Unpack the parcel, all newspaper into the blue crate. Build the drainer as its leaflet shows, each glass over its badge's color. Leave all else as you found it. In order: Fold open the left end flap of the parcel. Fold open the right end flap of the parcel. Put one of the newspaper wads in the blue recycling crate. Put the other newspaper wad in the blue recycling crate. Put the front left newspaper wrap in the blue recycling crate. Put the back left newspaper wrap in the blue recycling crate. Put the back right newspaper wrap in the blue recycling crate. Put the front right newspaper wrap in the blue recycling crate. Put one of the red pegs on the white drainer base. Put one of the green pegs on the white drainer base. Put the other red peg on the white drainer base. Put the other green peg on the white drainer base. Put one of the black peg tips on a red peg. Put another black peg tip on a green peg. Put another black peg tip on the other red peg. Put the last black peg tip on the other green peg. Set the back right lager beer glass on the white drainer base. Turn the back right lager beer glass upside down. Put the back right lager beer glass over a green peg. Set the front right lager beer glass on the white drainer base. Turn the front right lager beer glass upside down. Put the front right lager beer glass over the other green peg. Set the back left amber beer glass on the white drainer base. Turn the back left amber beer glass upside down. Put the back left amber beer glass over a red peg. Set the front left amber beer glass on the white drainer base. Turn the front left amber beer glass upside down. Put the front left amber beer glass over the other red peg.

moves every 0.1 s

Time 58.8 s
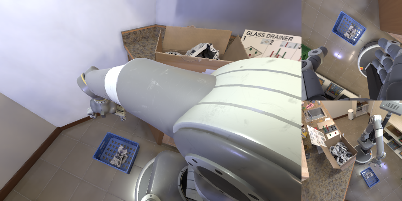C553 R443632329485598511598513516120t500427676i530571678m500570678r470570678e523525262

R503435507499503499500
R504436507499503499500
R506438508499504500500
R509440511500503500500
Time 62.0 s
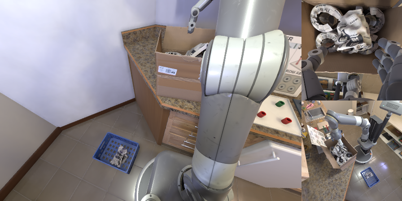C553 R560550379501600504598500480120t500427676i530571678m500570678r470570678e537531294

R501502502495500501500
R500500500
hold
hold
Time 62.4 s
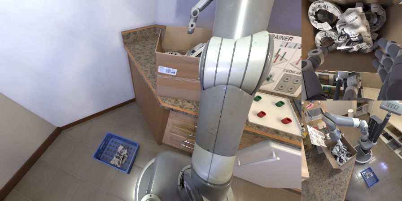C553 R560551380500600500598500480120t500427676i530571678m500570678r470570678e539534299

hold
hold
R500500499
hold
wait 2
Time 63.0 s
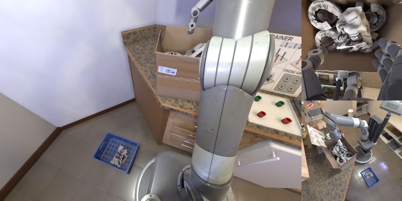C553 R560551379500600500598500480120t500427676i530571678m500570678r470570678e538533298

R502516502t500498500i500502500m500503500r500503500e496496491
R503532504
R502537505i500502500
R502535505
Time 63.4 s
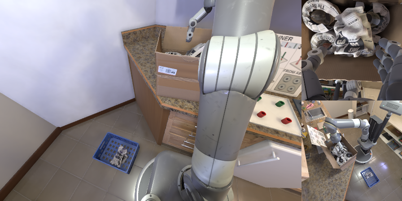C553 R561562381500600499598500480124t500426676i530572678m500573678r470573678e536531294

R502533503
R501530501
R500527500
R500526500
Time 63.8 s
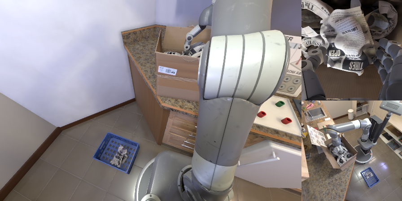C553 R562576382500600499598500480124t500425676i530573678m500573678r470573678e534530290

R500519500
R500508500
R500501499
Rt500501500
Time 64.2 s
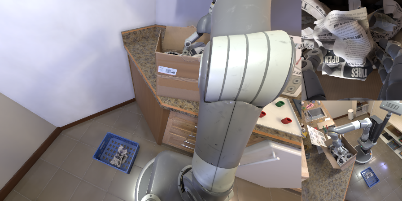C553 R561581382500600500598500480124t500425676i530573678m500573678r470573678e534529289

Rt500506500i500496500m500496500r500495500
hold
Ri500496500m500496500
Ri500496500m500496500r500495500
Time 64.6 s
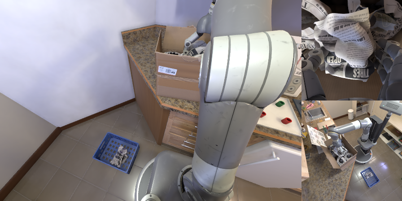C553 R561581382500600500598500480116t500430676i530569678m500570678r470569678e534529289

Ri500496500m500496500r500495500
Rt500502500i500496500m500496500r500495500
Rt500503500i500495500m500495500r500495500
Rt500504500i500495500m500495500r500495500
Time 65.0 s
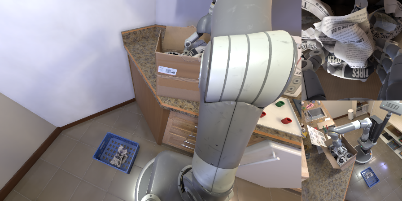C553 R561581382500600500598500480111t500431676i530565678m500566678r470564678e534529289

Ri500495500m500495500r500495500
Rt500504500i500495500m500495500r500495500
Rt500504500i500495500m500495500r500495500
Rt500504500i500495500m500495500r500495500
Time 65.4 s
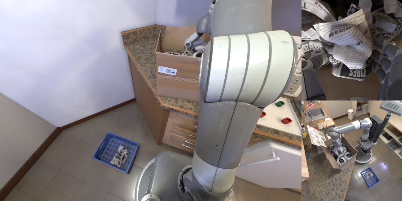C553 R561581382500600500598500480103t500434675i530559678m500560678r470558678e534529289

Rt500505500i500495500m500495500r500495500
Rt500505500i500495500m500495500r500495500
Rt500505500i500495500m500495500r500495500
Rt500505500i500495500m500495500r500495500
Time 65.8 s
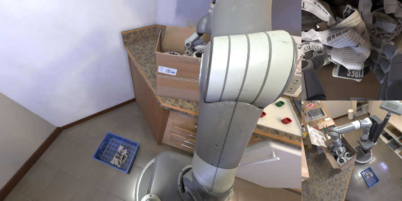C553 R561581382500600500598500480093t500438675i530554678m500555678r470553678e534529289

Rt500505500i500495500m500495500r500495500
Rt500505500i500495500m500495500r500495500
Rt500505500i500495500m500495500r500495500
Rt500506500i500495500m500495500r500495500
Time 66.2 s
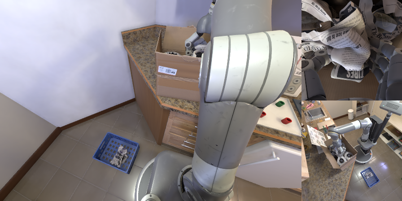C553 R561581382500600500598500480085t500442675i530550678m500550678r470548678e534529289

Rt500506501i500495500m500495500r500495501
Rt500506501i500495500m500495500r500495501
Rt500506500i500495500m500495500r500495500
Ri500495500m500495500r500495500
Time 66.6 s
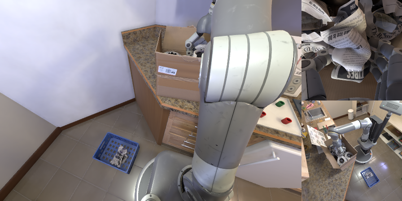C553 R561581382500600500598500480076t500446676i530547678m500546678r470543679e534529289

Rt500505500i500495500m500495500r500494500
Rt500505500i500495500m500495500r500495500
Rt500505500i500495500m500495500r500494500
Rt500505500i500494500m500495500r500494500
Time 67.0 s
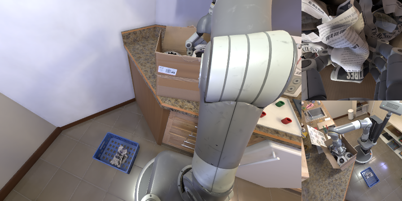C553 R561581382500600500598500480067t500450676i530543679m500540678r470537679e534529289

Rt500505500m500495500r500494500
Rt500505500i500494500m500494500r500494500
Rt500505500m500494500r500494500
Rt500505500i500494500m500494500r500494500
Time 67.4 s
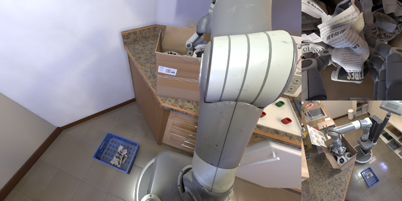C553 R561581382500600500598500480059t500452676i530540679m500534678r470531679e534529289

Ri500494499m500494499r500494499
Rt500505499i500493499m500494499r500494499
Rt500505499i500493499m500494499r500494499
Rt500505500m500495500r500495500
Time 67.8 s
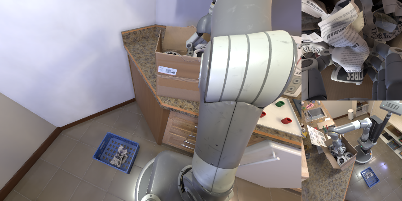C553 R561581382500600500598500480051t500455676i530536679m500529678r470525678e534529289

Rt500505500i500494499m500495500r500495500
Rt500505500i500494499m500495500r500496500
Rt500505500i500494500m500495500r500495500
Rt500505500m500495500r500495500
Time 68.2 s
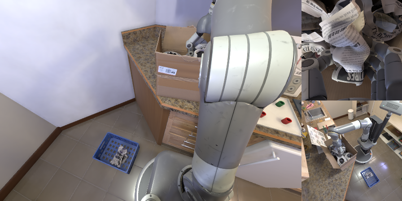C553 R561581382500600500598500480045t500457676i530532678m500526678r470520678e534529289

Rt500506500i500494500m500494500r500495500
Ri500493499r500495500
Rt500506499i500493499m500494499r500495500
Rt500506499i500493499m500494499r500495500
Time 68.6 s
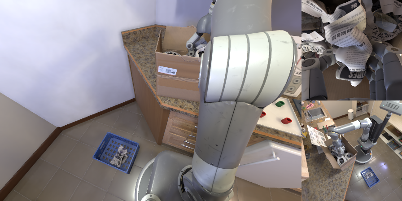C553 R561581382500600500598500480038t500460676i530528679m500522678r470514678e534529289

Ri500493499m500494499r500495500
Rt500506500r500495500
Rt500501500i500494500m500495500r500495500
Ri500494500m500495500r500495500
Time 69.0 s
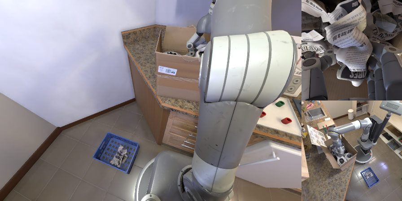C553 R561581382500600500598500480033t500462676i530523679m500518678r470508678e534529289

Ri500494499m500495500r500495500
Ri500492499m500494500r500496500
Ri500493499m500494499
Ri500494499m500493499
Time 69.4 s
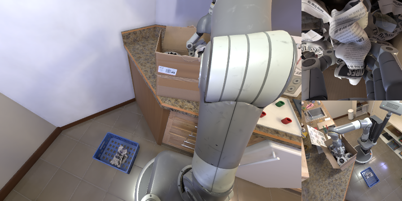C553 R561581382500600500598500480031t500460677i530516678m500515679r470504678e534529289

Ri500494500m500493499
Ri500495500m500493499
Ri500495500m500493499
Ri500494499m500493499
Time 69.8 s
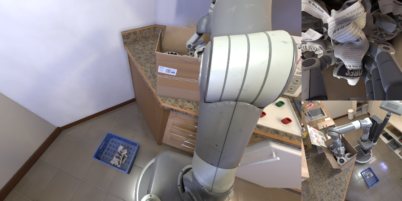C553 R561581382500600500598500480027t500460677i530512679m500510679r470503678e534529289

Ri500494499m500493499
Rt500502499i500494499m500493499
Ri500494500
Ri500499500m500498499r500499500
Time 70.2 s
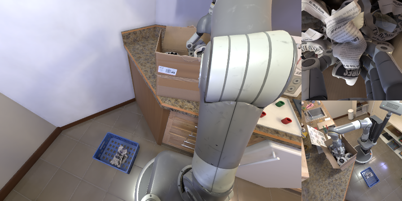C553 R561581382500600500598500480023t500459676i530507679m500505679r470503678e534529289

Rt500511498i500496498m500495497r500496498
Rt500519496i500493496m500492496r500492497
Rt500523494i500491495m500490495r500490495
Rt500520494i500491496m500490496
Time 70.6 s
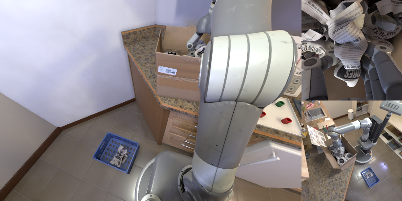C553 R561581382500600500598500480008t500469675i530503676m500500676r470497676e534529289

Rt500516495i500491497m500492498
Rt500514496m500492498
Ri500492498r500500501
Rt500512496r500501500
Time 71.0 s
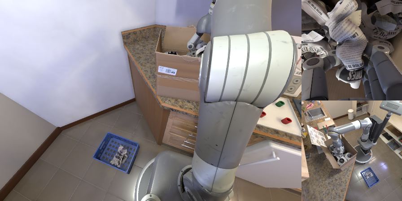C553 R561581382500600500598500480000t500476674i530498676m500499676r470493674e534529289

hold
Rt500512496r500500499
hold
Rr500499500
hold
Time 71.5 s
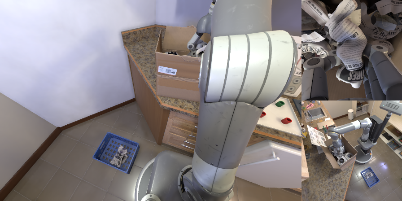C553 R561581382500600500598500480000t500477673i530496675m500499677r470493673e534529289

hold
hold
R500488500
R500476500501500500500
R499466500505500500500
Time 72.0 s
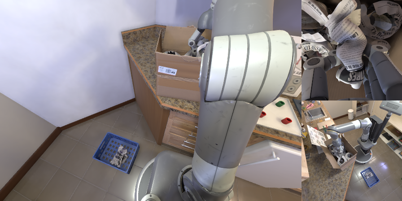C553 R561576382500600500598500480000t500477674i530496675m500499677r470493673e534529289

R496459499509500499500
R494452497513500499500
R492449497515500499500
R492446496515500499500
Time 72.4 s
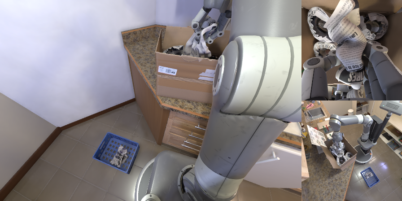C553 R559555381501598518598502480000t500477674i530496675m500499677r470493673e537526280

R490445496515500500500
R489445497515500500500
R490445497515500500500m500493496
R490445497516500500500
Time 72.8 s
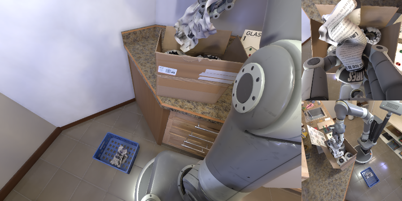C553 R554530380502591540598506481000t500477673i530496675m500499677r470493673e541523272

R491448497515500500500
R494468497509500500500t500511496
R498491500
hold
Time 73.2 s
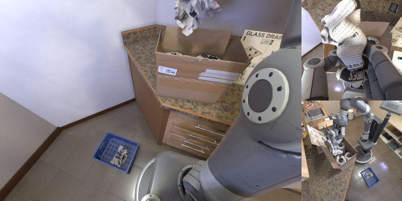C553 R552516379502585553598509482000t500477673i530496675m500500677r470493673e542523269

hold
hold
hold
hold
hold
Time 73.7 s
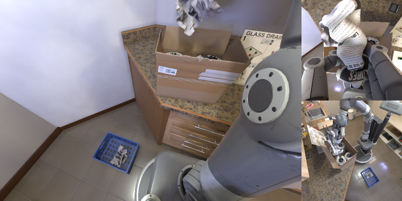C553 R552516379502585553598509482000t500477673i530496675m500500677r470493673e542523269

hold
hold
hold
hold
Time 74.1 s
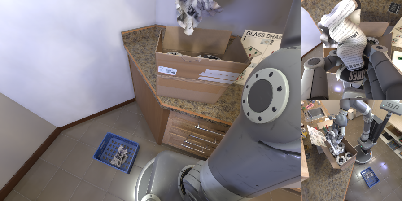C553 R552516379502585553598509482000t500478673i530496675m500500677r470493673e542523269

hold
hold
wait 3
R478488496503499502500
R454478491505498505500
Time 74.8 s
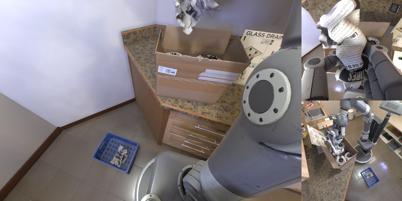C553 R548514379501584554598510483000t500478673i530496675m500500677r470493673e542523268

R442481487503496506500t500511496
R441491488499495506500
R440497489497494506500
R439499488497494506500e484502504
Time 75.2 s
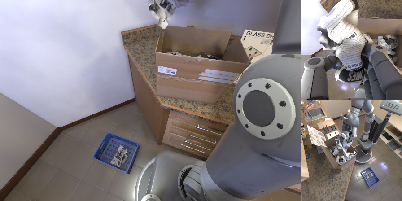C553 R522509373490583555598519490000t500478673i530496675m500501677r470493673e539523268

R441504487497494506500
R444510486497494506500
R449516484497495505500
R453521482497495504500
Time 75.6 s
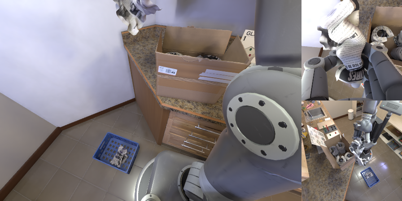C553 R497513367479584550596526496000t500478673i530496675m500501677r470493673e536523266

R456527481495495502500
R459533480494495500500
R462538479494495498500
R465541477494495498500
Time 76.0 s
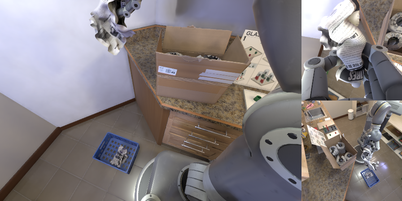C553 R478527358476588541597526501000t500478673i530496675m500501677r470493673e539522261

R468545476494496498500
R469548475493496498500
R470548475493496498500
R470549476494496498500
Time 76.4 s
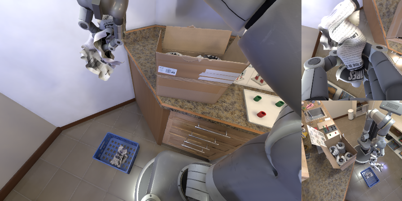C553 R464548347477592531597523504000t500478673i530496675m500501677r470493673e542521258

R471550477494496498500
R473551479493495498500
R475552481493495498500
R478553483494496498500
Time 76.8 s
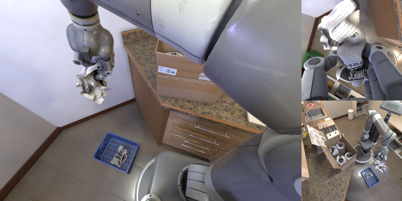C553 R452571337479596520598520509000t500478673i530496675m500501677r470493673e539522258

R481554485496496499500
R483556487498496499500
R485558489499497499500
R487559491499496500500
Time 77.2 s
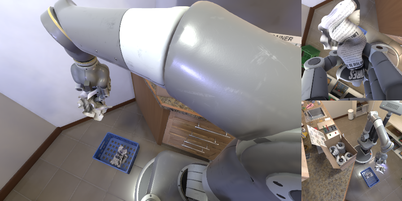C553 R444597331481597515598517513000t500478673i530496675m500501677r470493673e534522259

R491560494500496500500
R493561496500496500500e480504501
R493562496500496499500e475505502
R493562497500496499500
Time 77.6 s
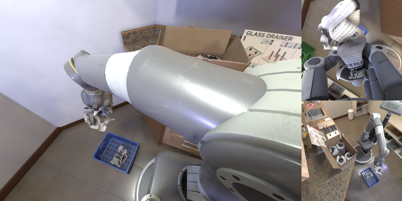C553 R440624328482597513597516519000t500478673i530496675m500501677r470493673e525524261

R495562499500497500500
R495562498500497500500
R495563498501496500500
R494563498501496500500
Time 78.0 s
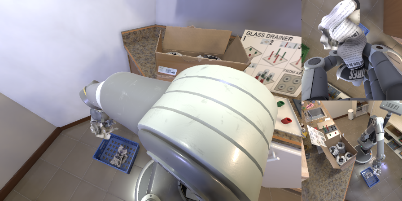C553 R437652327482598512596514524000t500478673i530496675m500501677r470493673e511529265

R494562498500497500500
R494562499500496499500
R495563499501496499500
R494563498501496500500
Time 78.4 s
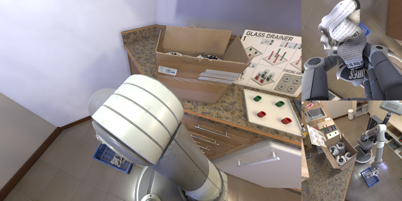C553 R435680326484598511595512530000t500478673i530496675m500501677r470493673e495539273

R494562497500496500500
R494562498500496500500
R494562499500497500500
R494563500500497500500
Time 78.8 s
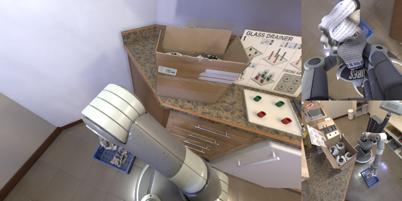C553 R432708324485598509593511534000t500478673i530496675m500501677r470493673e480555284

R494563500501496500500
R494563500501496500500
R494563501500496500500
R494563503500496499500
